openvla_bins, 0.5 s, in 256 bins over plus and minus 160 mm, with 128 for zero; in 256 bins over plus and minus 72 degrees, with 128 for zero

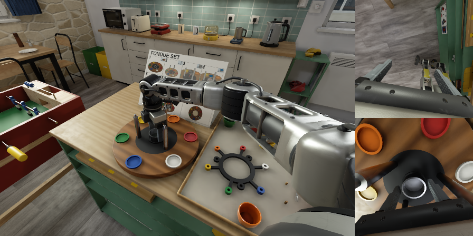R -86 59 669, 0 80 61, 52 52 -68, 71. L -436 195 107, 0 80 61, 82 -34 45, 110. Base. Head -34 37. Camera 507, 0 -80 -61

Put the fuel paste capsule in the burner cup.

129 109 113 128 128 128 164 128 128 128 128 128 128 255 128 128 128 128 128
